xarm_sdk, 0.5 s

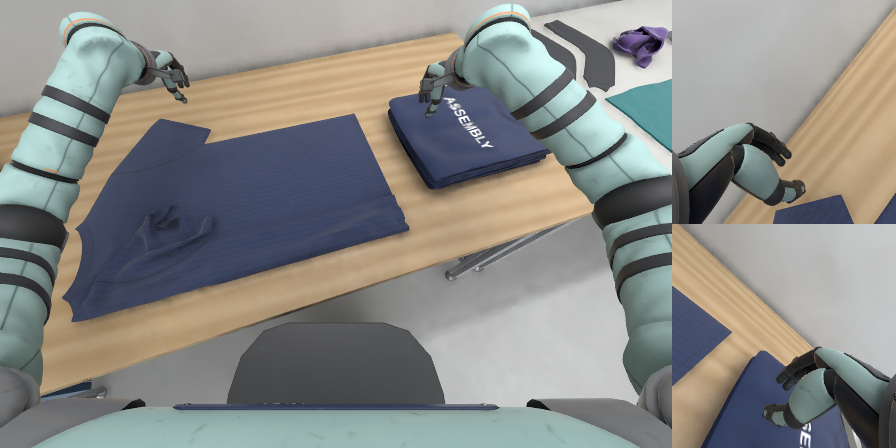R 631 -195 927, 6 0 -100, 100 7 6, 30, tips 12 18 104, 18 60 105, 4 60 105. L 683 349 923, 20 1 -98, -97 -14 -20, 30, tips 13 -18 104, 18 -61 105, 4 -61 105. Base. Head 0 53. Camera 163 1 1291, 44 0 -90, 0 -100 0
right.set_servo_cartesian([631.2, -195.4, 927.0, 176.5, 0.0, 94.0])
right.set_gripper_position(311)
right.move_thumb(12.2, 18.3, 104.4)
right.move_index(17.6, 60.3, 105.4)
right.move_middle(3.7, 60.4, 105.2)
left.set_servo_cartesian([682.8, 348.5, 923.3, -168.7, -0.9, -82.1])
left.set_gripper_position(316)
left.move_thumb(12.5, -18.2, 104.2)
left.move_index(17.9, -61.0, 105.0)
left.move_middle(3.6, -60.6, 105.3)
base.move(0.0, 0.0, 0.0)
head.move(0.0, 52.7)

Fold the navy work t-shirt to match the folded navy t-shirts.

right.set_servo_cartesian([669.2, -116.5, 910.1, 177.5, 0.1, 98.4])
right.set_gripper_position(307)
right.move_thumb(12.4, 18.1, 104.4)
right.move_index(17.6, 60.1, 105.4)
right.move_middle(3.7, 60.5, 105.1)
left.set_servo_cartesian([690.2, 406.3, 896.9, -173.6, -0.5, -72.4])
left.set_gripper_position(318)
left.move_thumb(12.4, -17.4, 104.2)
left.move_index(17.9, -61.1, 104.8)
left.move_middle(3.5, -60.6, 105.0)
base.move(0.2, 0.0, 0.0)
